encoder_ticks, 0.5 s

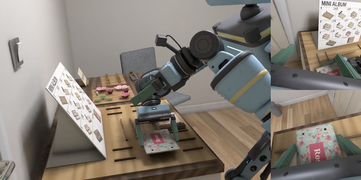R joints 89 -5 -66 68 -102 64 -36, 505 211 54, -7 70 -71, 99 10 0, 107. L joints 70 57 -15 123 -119 79 22, 557 311 257, 77 -27 -58, -34 -94 -1, 110. Torso joints 396. Base. Camera 604 1015 482, -4 -96 -29, -100 6 -7
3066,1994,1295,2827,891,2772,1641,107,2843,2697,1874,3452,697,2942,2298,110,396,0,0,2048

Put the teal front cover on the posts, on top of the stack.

3017,2211,1318,3107,911,2809,1702,99,2843,2697,1874,3452,698,2942,2298,110,395,0,0,2048
